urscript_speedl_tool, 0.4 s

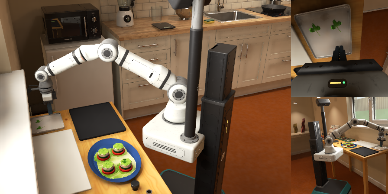R -527 818 1459, 1 100 1, -31 0 95, 2. Base. Camera 870, 0 45 89, 100 1 0

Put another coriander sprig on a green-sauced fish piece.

speedl(in_tool([-0.028, -0.068, -0.058, 0.00, 0.00, 0.00]), a=5)
rq_move(255)
set_base([0.000, 0.000, 0.000])
